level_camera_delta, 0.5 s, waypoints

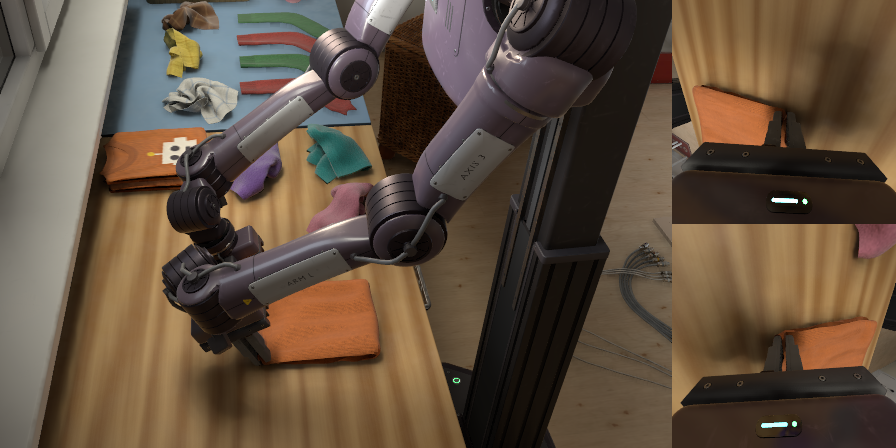R -115 935 918, 42 90 6, 90 -43 13, 5. L -97 935 773, 42 90 5, -90 43 -12, 7. Base. Camera 1717, 2 65 76, 100 -3 0

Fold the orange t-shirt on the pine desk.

R497502499501500501495 L497502499500500500501 B500500500
